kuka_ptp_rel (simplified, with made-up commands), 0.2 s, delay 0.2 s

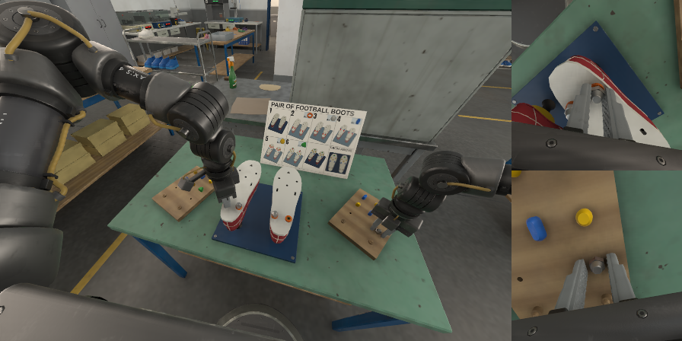R joints 101 49 -123 110 -65 -1 9, 468 -365 31, 0 0 -100, -65 -76 0, 25. L joints 117 22 -110 129 -67 13 136, 410 150 170, 0 0 -100, 85 52 0, 15. Torso joints 676. Base. Camera 130 13 594, 70 12 -71, 16 -99 0

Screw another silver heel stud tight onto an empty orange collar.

L: PTP_REL {A1 -0.12, A2 0.08, A3 0.09, A4 -0.08, A5 -0.10, A6 0.06, A7 -24.95}
L: GRIP(0.0)
